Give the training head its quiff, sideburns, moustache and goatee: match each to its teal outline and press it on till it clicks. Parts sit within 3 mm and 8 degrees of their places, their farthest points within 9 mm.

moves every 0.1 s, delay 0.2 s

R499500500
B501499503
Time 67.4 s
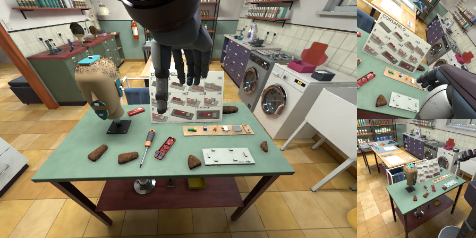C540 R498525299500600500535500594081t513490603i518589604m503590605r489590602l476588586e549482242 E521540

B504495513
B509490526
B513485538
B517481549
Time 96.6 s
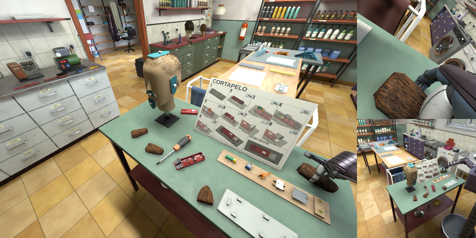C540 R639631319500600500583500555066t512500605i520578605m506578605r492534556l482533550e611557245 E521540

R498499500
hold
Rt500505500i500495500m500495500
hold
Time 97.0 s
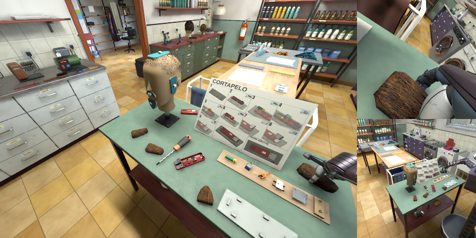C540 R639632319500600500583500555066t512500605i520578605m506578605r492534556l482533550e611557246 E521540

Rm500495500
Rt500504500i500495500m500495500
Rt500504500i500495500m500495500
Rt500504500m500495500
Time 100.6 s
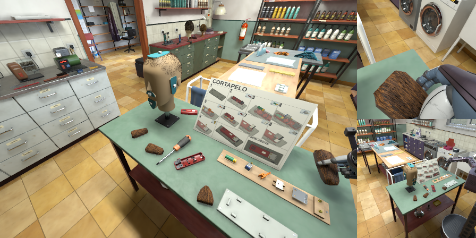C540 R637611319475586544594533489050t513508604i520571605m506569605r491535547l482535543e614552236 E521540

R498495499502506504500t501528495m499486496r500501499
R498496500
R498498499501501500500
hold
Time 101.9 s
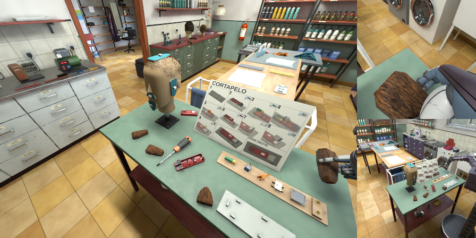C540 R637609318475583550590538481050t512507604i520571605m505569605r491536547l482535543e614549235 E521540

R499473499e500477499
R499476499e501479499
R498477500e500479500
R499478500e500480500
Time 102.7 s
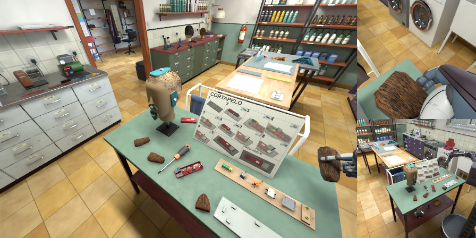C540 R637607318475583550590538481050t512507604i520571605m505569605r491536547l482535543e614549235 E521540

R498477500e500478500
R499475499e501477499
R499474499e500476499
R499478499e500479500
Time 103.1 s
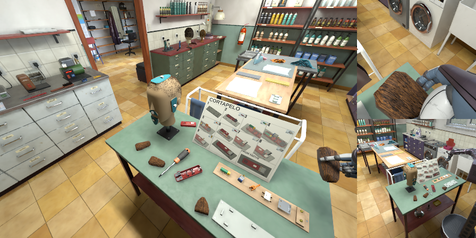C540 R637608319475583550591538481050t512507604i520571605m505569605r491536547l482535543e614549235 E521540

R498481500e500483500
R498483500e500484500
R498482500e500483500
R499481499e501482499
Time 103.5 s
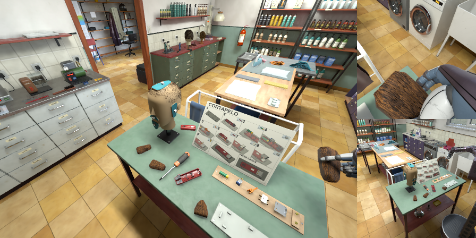C540 R637607319475583550590538481050t512507604i520571605m505569605r491536547l482535543e614549235 E521540

R499479499e501480499
R499477499e500477499
R498477499e500478500
R498480500e500482500
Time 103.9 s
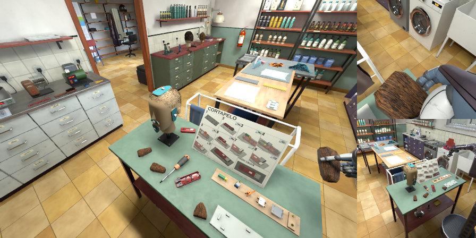C540 R637608318475583550591538481050t512507604i520571605m505569605r491536547l482535543e614549235 E521540

R498482500e500484500
R499483500e500484500
R499482499e501483499
R498480499e501480499
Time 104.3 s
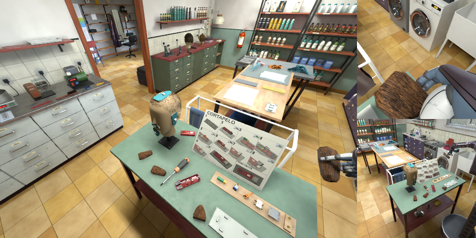C540 R637607319475583550590538481050t512507604i520571605m505569605r491536547l482535543e614549235 E521540

R498481499e500479500
R498485499e500482501
R498489499t500528495i500485499e500488500
hold
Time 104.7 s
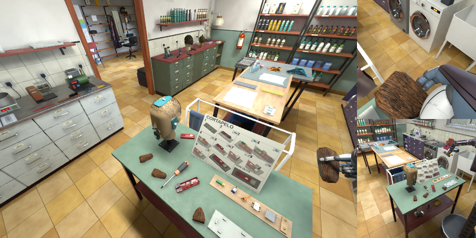C540 R637608319475583550591538481050t512507604i520571605m505569605r491536547l482535543e614550235 E521540

R499497500e500499499
R499498500
Rt503529495
hold
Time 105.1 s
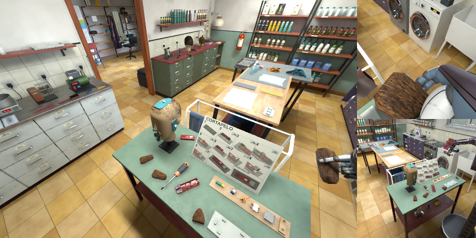C540 R637609318475583550590538481050t510507604i521570606m505569605r491536547l482535543e614550235 E521540

hold
Rt505529495i498486498 B501502501
B504511506
B508524513
B513538519
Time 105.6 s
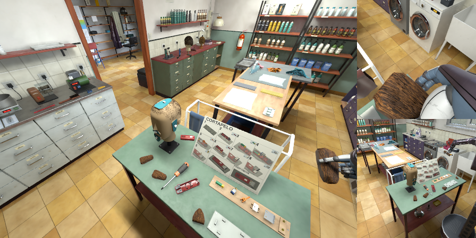C540 R636609319475583550590538481050t511507604i520570606m505569605r491536547l482535543e612550237 E521540

B516548524
B518555528
B518556529
B518554528
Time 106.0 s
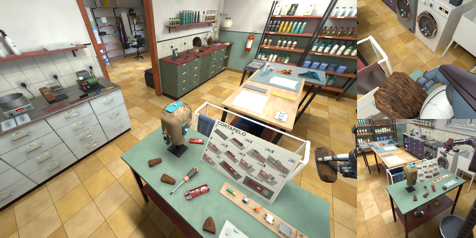C540 R635609319475583550591538482050t512507604i520570605m505568605r491536547l482535543e610550239 E521540

B516548525
B513537520
B508524513
B504511506
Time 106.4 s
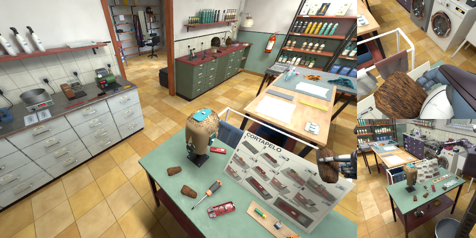C540 R637609318475583549591538481050t512507604i520570605m505568605r491536547l482535543e614550236 E521540

B504508505
B510516509
B517531517
B523542523
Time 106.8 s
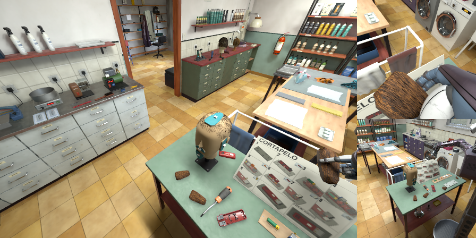C540 R637609318475583550590538481050t512507604i520570605m505568605r491536547l482535543e612550238 E521540

B527550528
B529554530
B528552529
B525546525
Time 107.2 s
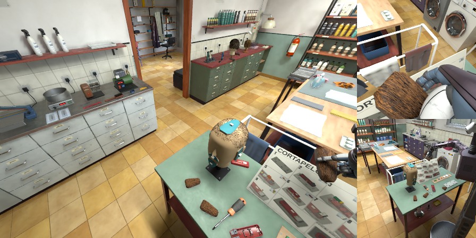C540 R635609319475583549591538482050t512507604i520570605m505568605r491536547l482535543e611550239 E521540

B521538521
B515527516
B508514509
hold
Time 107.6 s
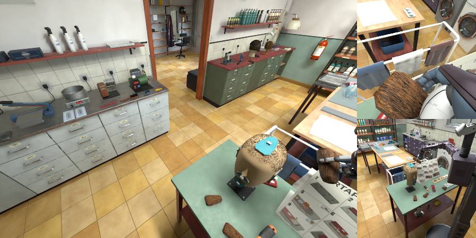C540 R637609318475583549591538481050t512507604i520570605m505568605r491536547l482535543e614550235 E521540

hold
hold
hold
hold
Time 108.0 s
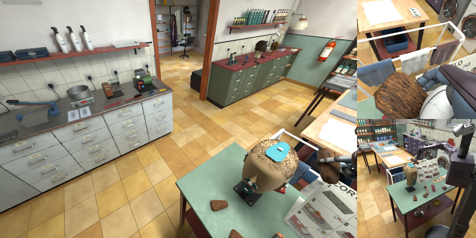C540 R637609318475583550590538481050t512507604i520570605m505568605r491536547l482535543e614550235 E521540

hold
hold
hold
hold
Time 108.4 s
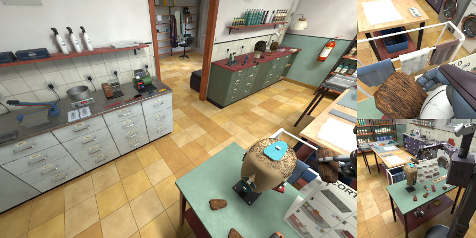C540 R637609318475583550591538481050t512507604i520570605m505568605r491536547l482535543e614550235 E521540

E491502
E468508
E435516
E401523
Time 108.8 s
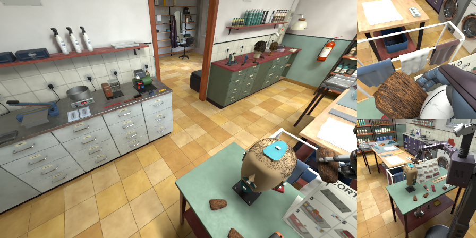C540 R635609321474583549591538483050t512507604i520570605m505568605r491536547l482535543e614550237 E520540

E376529
E363532
E365532
E381528
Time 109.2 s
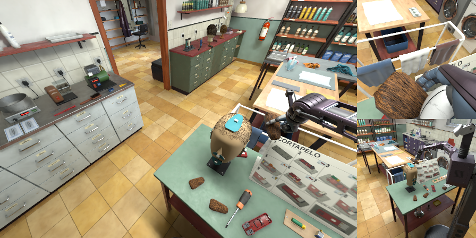C546 R586607369457583535590538521050t512507604i520570605m505568605r491536547l482535543e600548284 E496545

Rt501529495m500487497 E411521
E447513
hold
hold
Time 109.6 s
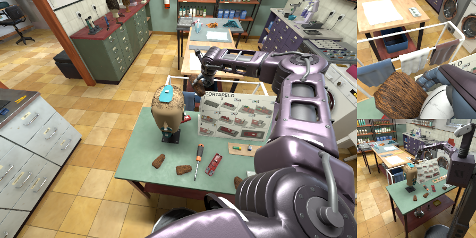C552 R510604394445583510570538561050t512507604i520570605m505568605r491536547l482535543e563546326 E468552

R499499498
hold
hold
hold
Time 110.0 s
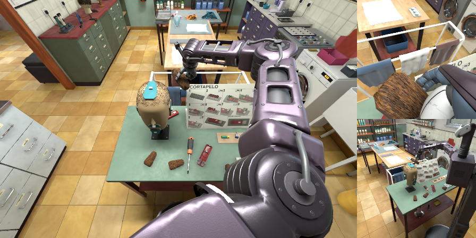C553 R501604395445583507566538564050t511507604i520570605m505569605r491536547l482535543e558545329 E465553

R500497498500504502500t504529495
R500495498500508503500
R500493498499512505500
R499492497498514507500
R498491497498516508500
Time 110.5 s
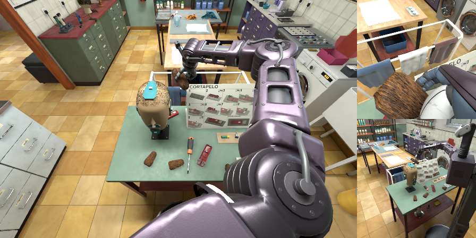C553 R501603395443582511570540559050t512507604i520570605m505568605r491536547l482535543e558545329 E465553

R498490497498518508500
R498490497497518508500
R498491496497517508500
R497491496497517508500
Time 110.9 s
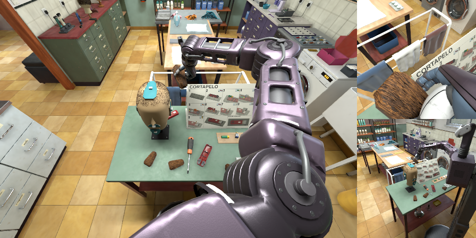C553 R501599395438575523576550540050t512507604i520570605m505568605r491536547l482535543e558545329 E465553

R497491496496518509500
R497491497496518509500
R497491497495518509500
R496491497495517509500
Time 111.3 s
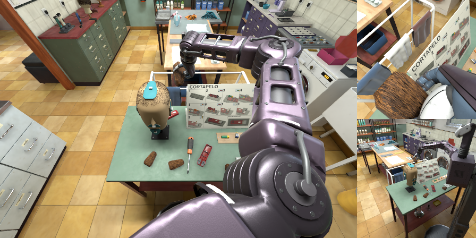C553 R500596394437569534577561518050t512507604i520570605m505568605r491536547l482535543e558544329 E465553

R496492496495517509500
R495492496495516509500
R495491496494516509500
R495491496494516508500
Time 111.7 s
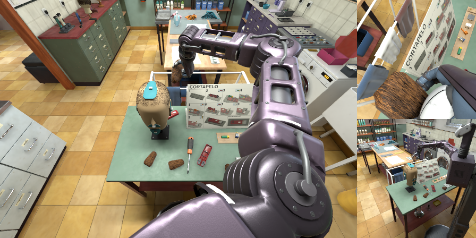C553 R499593394438564545570571495050t512507604i520570605m505568605r491536547l482535543e557543329 E465553

R495491496493517509500e496494501
R494492495493517509500e496489500
R494491495493516509500e497491500
R494490495493516509500e496493501
